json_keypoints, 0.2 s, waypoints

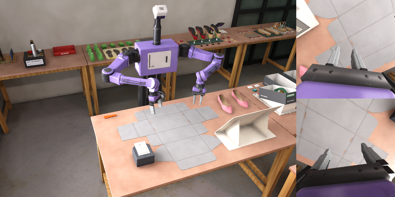R 496 -142 180, 14 13 -98, 66 -75 0, 94. L 516 176 186, 20 -13 -97, -59 -81 -1, 37. Base. Camera 1868 -647 1255, -79 25 -56, 30 95 1
{"right": {"points": [479.1, -157.6, 297.3, 458.2, -99.5, 179.7, 533.9, -184.8, 179.4]}, "left": {"points": [492.2, 192.3, 302.8, 499.1, 153.1, 186.0, 532.8, 199.7, 186.5]}, "base": [0.0, 0.0, 0.000]}

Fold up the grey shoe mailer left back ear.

{"right": {"points": [461.1, -126.9, 228.4, 459.9, -65.6, 110.5, 502.7, -171.3, 110.3]}, "left": {"points": [516.3, 216.4, 238.1, 542.4, 189.5, 122.6, 554.8, 225.9, 123.3]}}
